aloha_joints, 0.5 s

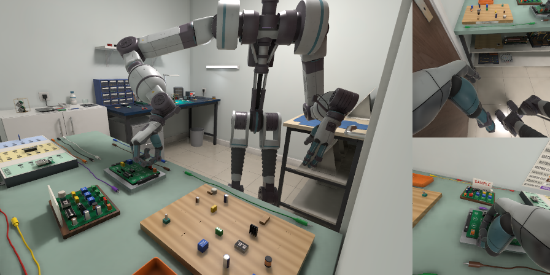R joints 2 79 -39 122 6 -54 124, 461 -444 38, 25 24 -94, 69 -72 0, 0, tips 25 51 130, 28 65 133, 9 54 86. L joints -22 19 5 138 37 -91 10, 254 188 49, -40 -26 -88, -91 25 34, 119, tips 21 14 152, 30 -130 154, 6 -130 154. Torso joints 570. Base. Camera 1132 -182 376, -95 -8 -31, -9 100 2
[-0.380, 0.326, 0.079, 2.414, 0.654, -1.591, 0.169, 1.00, 0.021, 0.014, 0.152, 0.030, -0.130, 0.154, 0.006, -0.130, 0.154, 0.043, 1.370, -0.681, 2.126, 0.104, -0.948, 2.163, 0.00, 0.025, 0.051, 0.130, 0.028, 0.065, 0.133, 0.009, 0.054, 0.086, 0.570, 0.000, 0.000, 0.000]

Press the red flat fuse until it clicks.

[-0.378, 0.326, 0.081, 2.416, 0.655, -1.591, 0.169, 1.00, 0.021, 0.013, 0.152, 0.030, -0.130, 0.154, 0.006, -0.130, 0.154, 0.042, 1.392, -0.672, 2.148, 0.119, -0.956, 2.169, 0.00, 0.026, 0.059, 0.127, 0.030, 0.056, 0.129, 0.009, 0.055, 0.080, 0.569, 0.000, 0.000, 0.000]
